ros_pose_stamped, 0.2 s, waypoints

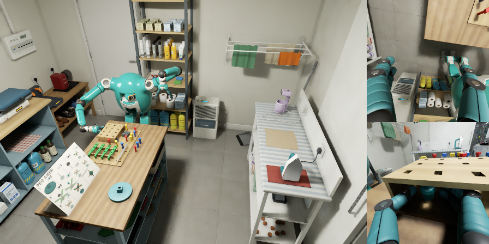R 503 -107 851, -16 98 -11, 99 16 -1, 44, tips 0 -31 145, 12 30 146, -12 30 147. L 321 420 1130, 0 0 -100, 0 -100 0, 126, tips 0 75 145, 12 -74 147, -12 -74 147. Base. Camera 2187 829 2201, -81 -10 -58, -11 99 -2
right_pose: {position: {x: 0.5032, y: -0.1075, z: 0.8510}, orientation: {x: -0.486, y: -0.566, z: -0.429, w: 0.509}}
right_gripper: {position: 0.0438}
right_thumb: {thumb_x: 0.0000, thumb_y: -0.0310, thumb_z: 0.1453}
right_index: {index_x: 0.0115, index_y: 0.0300, index_z: 0.1465}
right_middle: {middle_x: -0.0115, middle_y: 0.0298, middle_z: 0.1469}
left_pose: {position: {x: 0.3205, y: 0.4205, z: 1.1298}, orientation: {x: 1.000, y: 0.000, z: 0.001, w: 0.000}}
left_gripper: {position: 0.1261}
left_thumb: {thumb_x: 0.0000, thumb_y: 0.0751, thumb_z: 0.1455}
left_index: {index_x: 0.0115, index_y: -0.0741, index_z: 0.1465}
left_middle: {middle_x: -0.0115, middle_y: -0.0741, middle_z: 0.1465}
base: {forward: 0.0000, left: 0.0000, turn_left: 0.000}

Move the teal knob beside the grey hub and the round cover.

right_pose: {position: {x: 0.5033, y: -0.1076, z: 0.8510}, orientation: {x: -0.486, y: -0.566, z: -0.429, w: 0.508}}
right_gripper: {position: 0.0207}
right_thumb: {thumb_x: 0.0000, thumb_y: -0.0190, thumb_z: 0.1453}
right_index: {index_x: 0.0115, index_y: 0.0180, index_z: 0.1465}
right_middle: {middle_x: -0.0115, middle_y: 0.0169, middle_z: 0.1469}
base: {forward: 0.0000, left: 0.0001, turn_left: 0.000}
